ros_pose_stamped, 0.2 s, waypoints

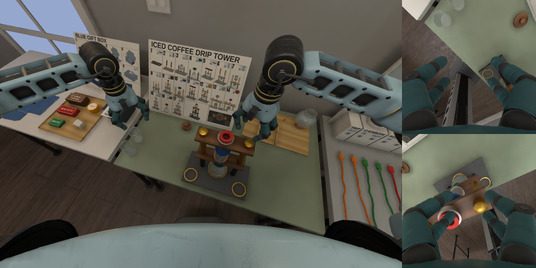R 391 -150 1100, 0 0 -100, -69 -72 0, 45, tips 19 -31 130, 19 30 131, -19 31 131, -19 -30 131. L 464 240 1052, 0 0 -100, 50 -87 0, 62, tips 19 39 131, 19 -39 131, -19 -39 131, -19 39 131. Base. Head 0 58. Camera 123 1 1497, 53 0 -85, 0 -100 0
right_pose: {position: {x: 0.3912, y: -0.1497, z: 1.0998}, orientation: {x: -0.928, y: 0.373, z: 0.002, w: 0.000}}
right_gripper: {position: 0.0447}
right_thumb: {thumb_x: 0.0191, thumb_y: -0.0305, thumb_z: 0.1304}
right_index: {index_x: 0.0186, index_y: 0.0304, index_z: 0.1314}
right_middle: {middle_x: -0.0186, middle_y: 0.0307, middle_z: 0.1313}
right_ring: {ring_x: -0.0186, ring_y: -0.0302, ring_z: 0.1314}
left_pose: {position: {x: 0.4637, y: 0.2395, z: 1.0519}, orientation: {x: 0.966, y: 0.260, z: -0.002, w: 0.000}}
left_gripper: {position: 0.0622}
left_thumb: {thumb_x: 0.0189, thumb_y: 0.0391, thumb_z: 0.1307}
left_index: {index_x: 0.0186, index_y: -0.0392, index_z: 0.1309}
left_middle: {middle_x: -0.0186, middle_y: -0.0391, middle_z: 0.1309}
left_ring: {ring_x: -0.0186, ring_y: 0.0391, ring_z: 0.1310}
base: {forward: 0.0000, left: 0.0000, turn_left: 0.000}
head: {pan: 0.001, tilt: 1.012}

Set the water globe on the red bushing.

right_pose: {position: {x: 0.3994, y: -0.2156, z: 1.0617}, orientation: {x: -0.928, y: 0.373, z: 0.002, w: -0.003}}
right_gripper: {position: 0.0449}
right_index: {index_x: 0.0186, index_y: 0.0303, index_z: 0.1314}
right_middle: {middle_x: -0.0186, middle_y: 0.0306, middle_z: 0.1314}
right_ring: {ring_x: -0.0186, ring_y: -0.0301, ring_z: 0.1314}
left_pose: {position: {x: 0.4637, y: 0.2386, z: 1.0521}, orientation: {x: 0.966, y: 0.260, z: -0.001, w: -0.001}}
left_gripper: {position: 0.0627}
left_thumb: {thumb_x: 0.0189, thumb_y: 0.0393, thumb_z: 0.1307}
left_index: {index_x: 0.0186, index_y: -0.0395, index_z: 0.1309}
left_middle: {middle_x: -0.0186, middle_y: -0.0394, middle_z: 0.1309}
left_ring: {ring_x: -0.0186, ring_y: 0.0392, ring_z: 0.1311}
base: {forward: 0.0001, left: 0.0000, turn_left: 0.000}
head: {pan: -0.001, tilt: 1.010}
